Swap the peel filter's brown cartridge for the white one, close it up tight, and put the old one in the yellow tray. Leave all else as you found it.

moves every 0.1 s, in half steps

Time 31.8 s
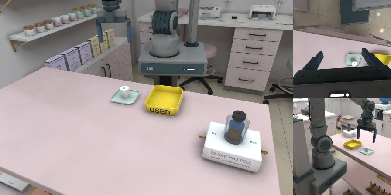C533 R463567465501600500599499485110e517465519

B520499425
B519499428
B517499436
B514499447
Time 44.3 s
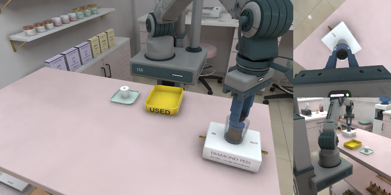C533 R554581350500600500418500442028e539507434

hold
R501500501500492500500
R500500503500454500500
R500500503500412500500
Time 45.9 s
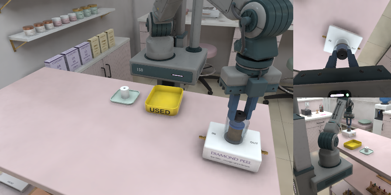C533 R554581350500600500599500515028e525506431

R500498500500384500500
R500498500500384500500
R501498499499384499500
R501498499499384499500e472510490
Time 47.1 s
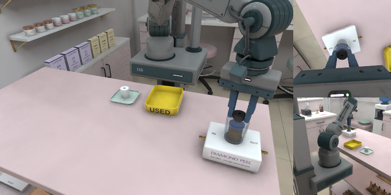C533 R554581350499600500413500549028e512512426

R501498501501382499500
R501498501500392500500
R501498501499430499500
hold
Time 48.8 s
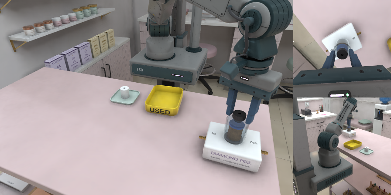C533 R554581350500600500439500579039e513511427

R500500500501616501500
R500500500500616500500
R500500500500616500500
R499498501500616500500
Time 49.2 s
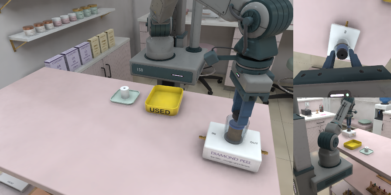C533 R554581350500600500517500599039e518509428

R500498500500616500500
R500500500500616500500
R500500500500616500500
R500500500500616500500
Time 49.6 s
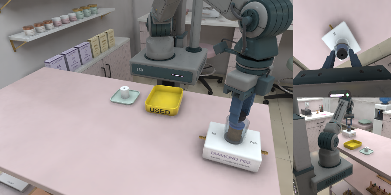C533 R554581350500600500584500555039e522507430

R499500501500616500500
R500500500500616500500
R500500500500616500500
R500500500500616500500e514498504
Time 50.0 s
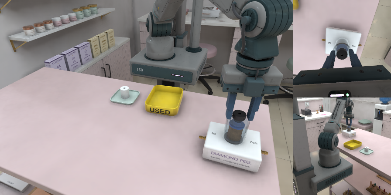C533 R554581350499600500597500475039e527506431

R500500500500616500500
R499500501500616500500
R501500501500616500500
R500500500500616500500
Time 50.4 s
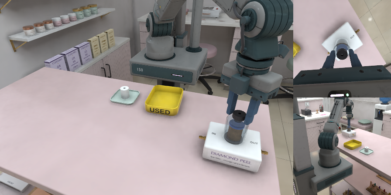C533 R554581350500600500548500412039e531506432

R500500500500616500500
R500500500500616500500
R500500500499616501500
R499500501499616501500
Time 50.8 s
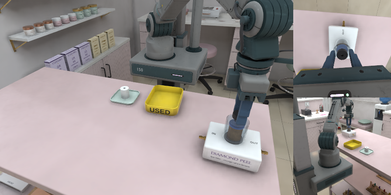C533 R554580350500600500468500405039e535506433

R499500501500616500500
R500498500500592500500
R500500500500548500500
R500500500
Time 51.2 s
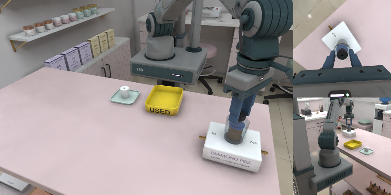C533 R554581350500600501418500442039e539507434

hold
hold
R500500500500498500461
hold
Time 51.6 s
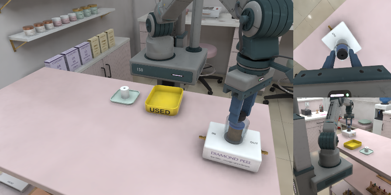C533 R554580350500600500419500442030e539507434

hold
hold
R499500501500476500500
R500500503500432500500
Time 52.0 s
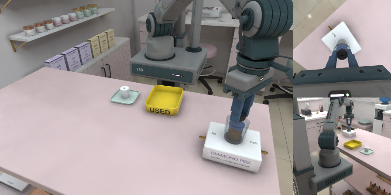C533 R554580350500600500422500437028e538507434

R500500503500398500500
R500500503500386500500
R499500501500384500500
R499500501500382500500
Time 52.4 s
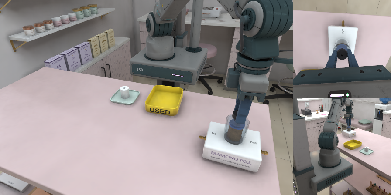C533 R554580350500600500486500401028e534506433

R499500501501382499500
R500500500501384499500
R500500500501384499500
R500500500500384500500
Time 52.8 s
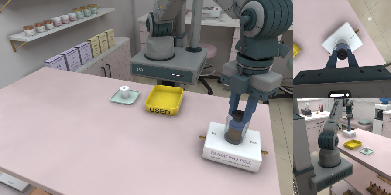C533 R554581350500600500564500423028e530506432

R500500500500384500500
R500500500501384499500
R500500500501384499500
R500500500500384500500
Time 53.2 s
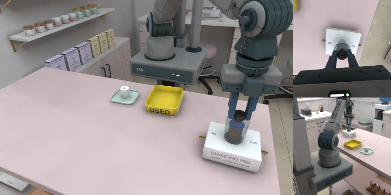C533 R554581350500600500600500495028e525506431

R500500500500384500500
R500500500500384500500
R500500500500384500500
R500500500500384500500e471510491
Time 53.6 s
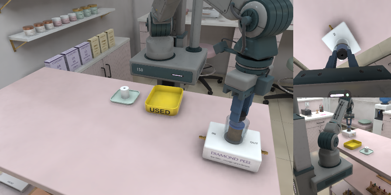C533 R554581350500600500572500570028e521507429

R500500500500384500500
R500500500500384500500
R500500500499384499500
R500500500499384499500
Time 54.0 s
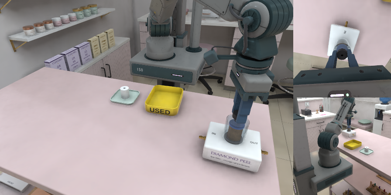C533 R554581350500600500497500600028e516509428

R500500500500384500500
R500500500500384500500
R500500500499384499500
R501500501499382499500
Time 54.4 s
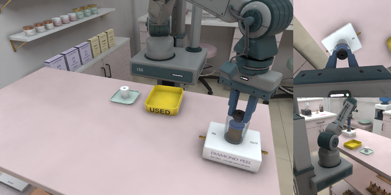C533 R554581350500600500425500566028e512512426

R501500501500382500500
R501500501500384500500
R501500501499410499500
R501500501499452499500
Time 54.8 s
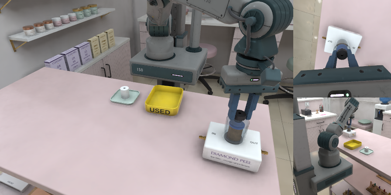C533 R554581350499600500400499495028e510514425

hold
hold
hold
R500500500501502499514
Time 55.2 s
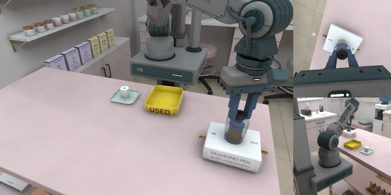C533 R554581350499600500401499488028e509514425

R500500500501502499511
hold
R500500500499500499500
R500500500499524499500
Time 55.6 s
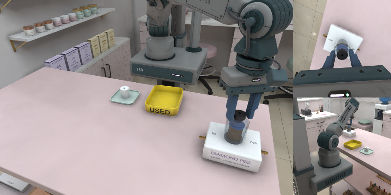C533 R555581350500600500401500489039e509514425

R500500500500568500500
R501498501501602501500
R499498501501616501500e512490505
R499498501500616500500
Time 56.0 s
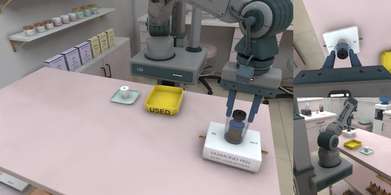C533 R555580350500600500418500557039e512512426

R497500500500616500500
R501500501500616500500
R501500501500616500500
R500498500500616500500
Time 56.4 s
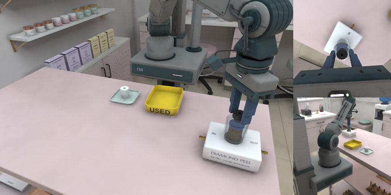C533 R554581350500600500486500599039e515509427

R500500500500616500500
R500500500500616500500
R500500500501616499500
R499498501501616499500
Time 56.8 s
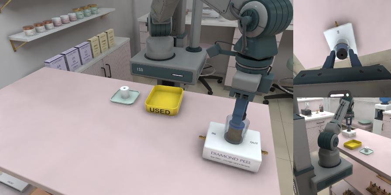C533 R554581350500600500563500578039e519507429

R500500500501616501500
R500500500501616501500
R500500500500616500500
R499498501500616500500
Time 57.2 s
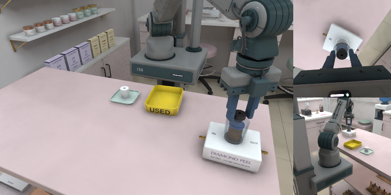C533 R554581350500600500600500506039e524506430

R499498501500616500500
R500500500500616500500
R500502500500616500500
R500500500500616500500
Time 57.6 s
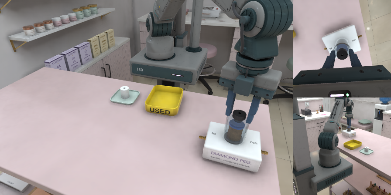C533 R554580350500600500572500431039e529506432

R500498500500616500500
R500500500500616500500
R500500500500616500500e515500505
R500500500500616500500
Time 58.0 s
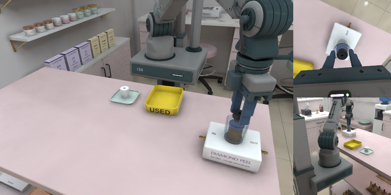C533 R554580350500600500498500400039e533506433

R500500500500616500500
R500500500499616501500
R500500500499616501500
R499500501500592500500
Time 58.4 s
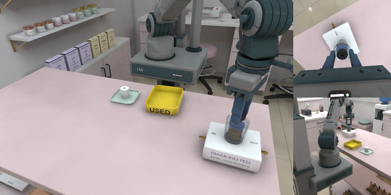C533 R554580350500600500426500433039e538506434

R499500501500548500500
hold
hold
R500500500500498500461
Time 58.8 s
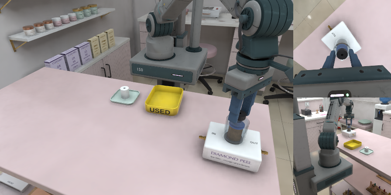C533 R554580350500600500418500442038e539506434

hold
hold
hold
R500500500500492500500
R500500500500454500500
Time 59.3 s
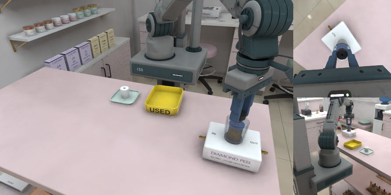C533 R554580350500600500420500441029e539506434

R500500500500412500500
R500500500501390499500
R500500500501386499500
R500500500500384500500
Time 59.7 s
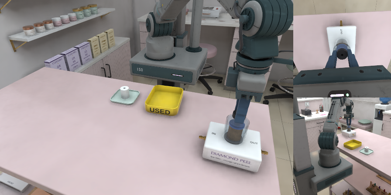C533 R554580350500600500476500403029e535506433

R500500500500384500500
R500500500501384499500
R500500500501384499500
R500500500500384500500
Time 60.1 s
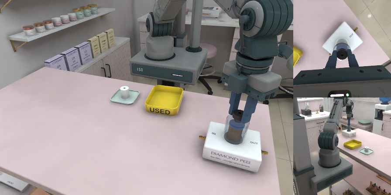C533 R554580350500600500555500417029e530505432

R500500500500384500500
R500500500500384500500
R500500500500384500500
R500500500500384500500
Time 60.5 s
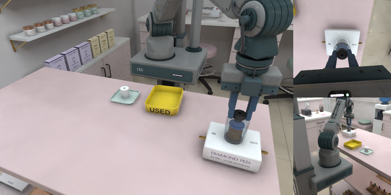C533 R554580350500600500599500484029e526506431

R500500500500382500500
R500500500500382500500
R500500500500384500500
R500500500500384500500e474510491
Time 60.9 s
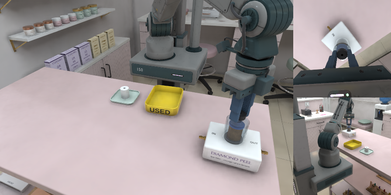C533 R554580350500600500578500562029e521507429

R500500500500384500500
R500500500500384500500
R500500500500384500500
R500500500499384499500
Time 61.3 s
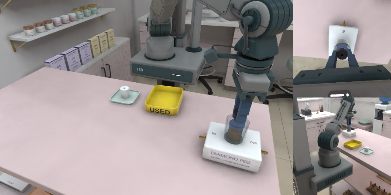C533 R554580350500600500507500600029e517509428

R500500500499384499500
R500500500499384499500
R500500500499384499500
R500500500499384499500
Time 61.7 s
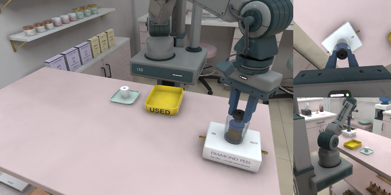C533 R554580350500600501432500573029e513511426

R500500500499384499500
R500500500499384499500
R500500500499392499500e478514493
R500500500499430499500
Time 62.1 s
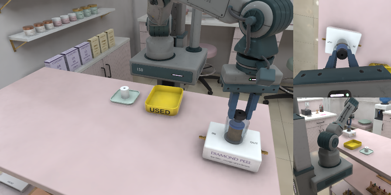C533 R554580350499600501400499501029e510514425

R500500500499470499500
hold
hold
R500500500500502500515
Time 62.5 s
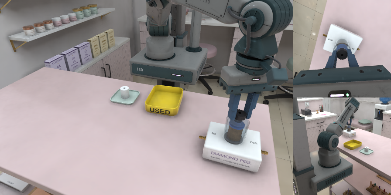C533 R554580350499600500401499488028e509514424

R500500500500502500511
hold
hold
R500500500499508499500
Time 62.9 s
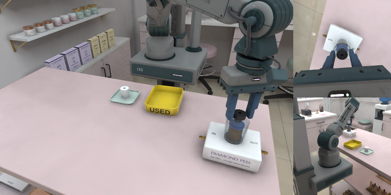C533 R554580350499600500401499489039e509514424

R501500501499546499500
R500498500500586500500
R500498500503610500500
R500500500501616499500
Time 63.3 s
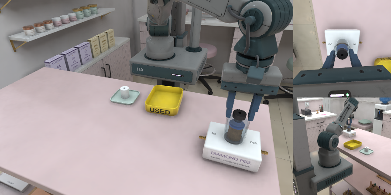C533 R555580350500600500408500538039e511513425

R500500500500616500500
R499498501500616500500
R500498500501616501500
R500500500501616501500
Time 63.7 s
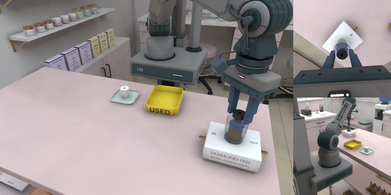C533 R554580350500600500466500594039e515510427

R500500500500616500500
R500500500500616500500
R499498501500616500500e514494506
R500500500500616500500
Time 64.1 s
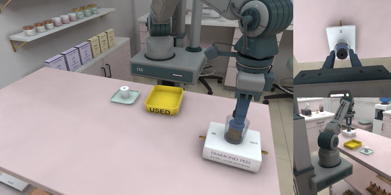C533 R554580350500600500546500589039e519508429

R500500500500616500500
R500500500500616500500
R500500500500616500500
R499500501501616499500
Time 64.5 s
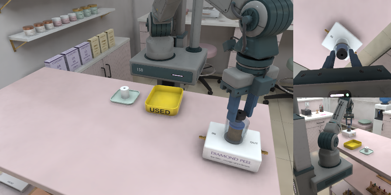C533 R554580350500600500596500526039e523507430

R500498500500616500500
R500498500500616500500
R500500500500616500500
R499500501500616500500
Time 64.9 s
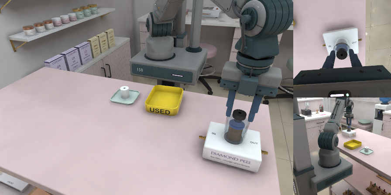C533 R554580350500600500585500447039e528506431

R499500501500616500500
R501500501500616500500
R500500500500616500500
R500500500500616500500
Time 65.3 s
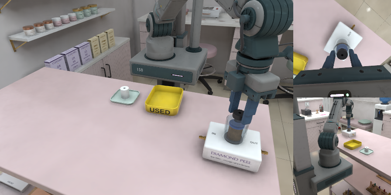C533 R554580350500600500519500402039e533506433

R500500500500616500500
R500500500500616500500
R500500500500616500500
R499500501500608500500
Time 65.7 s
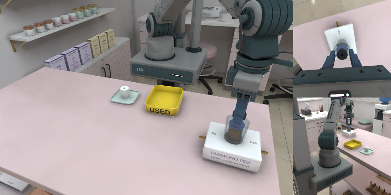C533 R554580350500600500440500420039e537506434

R499500501499570501500
R500500500499528501500
R500500500500504500500
hold
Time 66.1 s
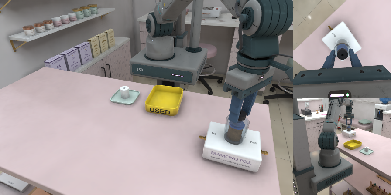C533 R554580350500600500418500442039e539506434

R499500501500500500461
hold
R500498500
hold
